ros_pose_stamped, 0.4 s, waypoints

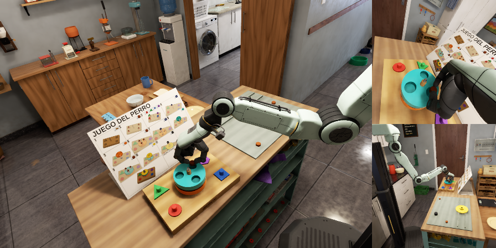R 671 204 1004, -4 12 -99, 95 32 0, 6, tips 22 37 128, 24 72 130, 8 53 83, -13 49 74. Base. Camera 388 665 1590, 42 -69 -59, -89 -43 -13
pose: {position: {x: 0.6713, y: 0.2042, z: 1.0042}, orientation: {x: -0.581, y: -0.812, z: -0.037, w: 0.050}}
gripper: {position: 0.0063}
thumb: {thumb_x: 0.0221, thumb_y: 0.0371, thumb_z: 0.1283}
index: {index_x: 0.0240, index_y: 0.0721, index_z: 0.1304}
middle: {middle_x: 0.0081, middle_y: 0.0528, middle_z: 0.0828}
ring: {ring_x: -0.0134, ring_y: 0.0494, ring_z: 0.0735}
base: {forward: 0.0000, left: 0.0000, turn_left: 0.000}

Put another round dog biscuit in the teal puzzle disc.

pose: {position: {x: 0.6717, y: 0.2044, z: 0.9880}, orientation: {x: -0.581, y: -0.812, z: -0.038, w: 0.049}}
gripper: {position: 0.0032}
thumb: {thumb_x: 0.0223, thumb_y: 0.0393, thumb_z: 0.1275}
index: {index_x: 0.0240, index_y: 0.0702, index_z: 0.1296}
middle: {middle_x: 0.0081, middle_y: 0.0528, middle_z: 0.0830}
ring: {ring_x: -0.0133, ring_y: 0.0494, ring_z: 0.0741}
base: {forward: -0.0002, left: 0.0001, turn_left: 0.000}
